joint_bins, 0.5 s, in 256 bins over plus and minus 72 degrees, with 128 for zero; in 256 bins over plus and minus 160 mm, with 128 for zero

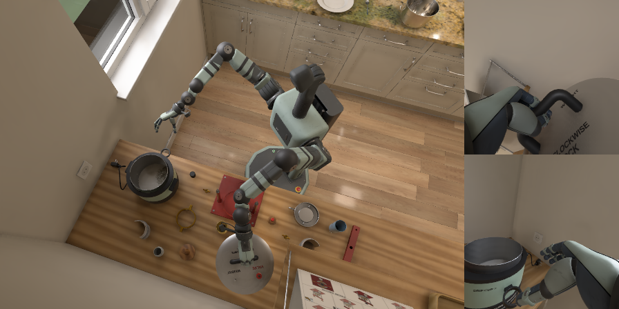R joints 141 51 34 99 20 10 -9, 644 -277 273, 44 48 -75, 87 -42 24, 76, tips 13 -5 104, 18 84 105, 4 84 105, -11 84 102. L joints 140 -2 -10 76 51 -19 27, 600 453 334, 15 43 -89, -31 -83 -45, 0, tips 13 -37 100, 18 -41 104, 4 -31 97, -10 -36 100. Torso joints 746. Base. Camera 649 447 1527, -18 -33 -93, -88 47 0

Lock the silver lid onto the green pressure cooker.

128 128 128 128 128 128 128 242 128 128 128 128 128 128 128 128 128 128 128 128 129 127 128 127 127 127 126 0 128 128 129 128 129 127 129 128 127 128 128 128 128 128 128 128
